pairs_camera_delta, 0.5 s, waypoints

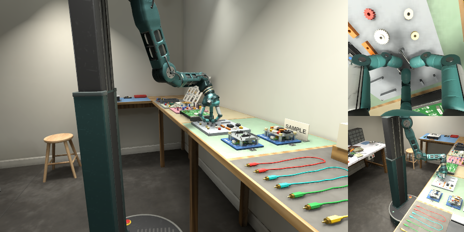R 199 35 1096, 1 98 20, -71 -13 69, 16, tips 0 -16 136, 14 8 136, -14 8 136. Base. Camera 277, -2 -98 -20

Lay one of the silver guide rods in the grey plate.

position x=+0 y=+10 z=+2 rotation rx=+0.2 ry=+0.0 rz=-0.6 grip=-10 thumb thumb_x=+0 thumb_y=+4 thumb_z=-2 index index_x=-6 index_y=-4 index_z=-3 middle middle_x=+7 middle_y=-4 middle_z=-3 | base forward=+0 left=+0 turn_left=+0.0
